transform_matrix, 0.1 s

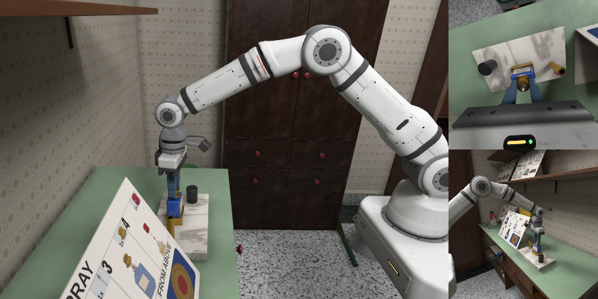R 699 -90 126, 0 0 -100, 16 99 0, 25. Camera 608 629 573, -5 -91 -41, -100 4 4
matrix: -0.986 0.164 0.003 0.699 0.164 0.986 -0.004 -0.090 -0.004 -0.004 -1.000 0.126; gripper: 0.025

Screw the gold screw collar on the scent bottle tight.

matrix: -0.810 0.587 0.001 0.699 0.587 0.810 -0.005 -0.090 -0.004 -0.004 -1.000 0.126; gripper: 0.000
